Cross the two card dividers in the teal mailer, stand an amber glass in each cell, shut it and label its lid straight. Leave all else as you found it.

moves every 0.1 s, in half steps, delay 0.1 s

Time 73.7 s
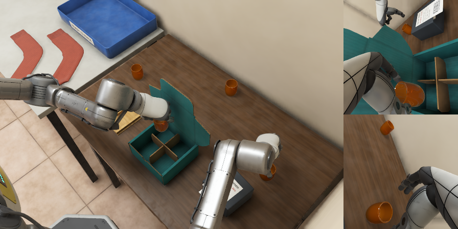C555 R562732362532594490529500596083t511502634i525601636m507601635r489543571e490693272 L477721397506593535401500515028t513481634i517423635m507451568r489453560e375703419

L496498502
hold
hold
hold
L496518500502500497500
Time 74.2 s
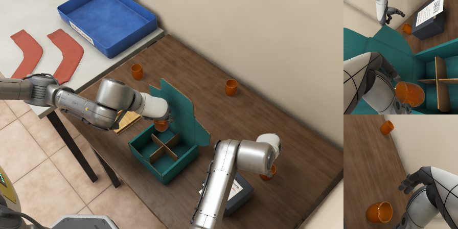C555 R562732362532594490529500596083t511502634i525601636m507601635r489543571e490693272 L477721398506593535401500515028t513481634i517423635m507451568r489453560e375703419

L496538500501500494500
L495552501t504487498i501513497
L497560501
L498564499
L497558501t504487498e485512491
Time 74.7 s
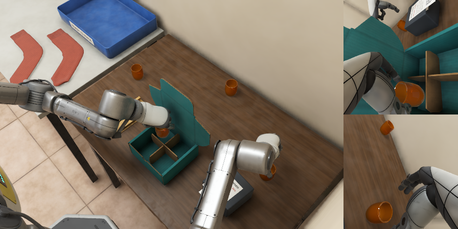C555 R562732362532594490529500596083t511502634i525601636m507601635r489543571e490693272 L477734398508593536401502515028t513481634i516423635m507451568r489453560e370707417

L496544500t503487499e489508495
L496528500t503487499
L496514500t504487498
Lt504486498
Lt504486498
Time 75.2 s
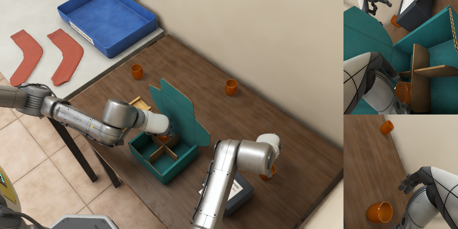C555 R562732362532594490529500596083t511502634i525601636m507601635r489543571e490693272 L477743398508593536401503515028t513481634i516423635m507451568r489453560e367710415

Lt504487498
Lt504488498
Lt504487498
L497496501t504487498
Lt504487498
Lt504487498
L498496499t504487498
Lt504487498
Lt504487498
Re491510515 Lt504487498
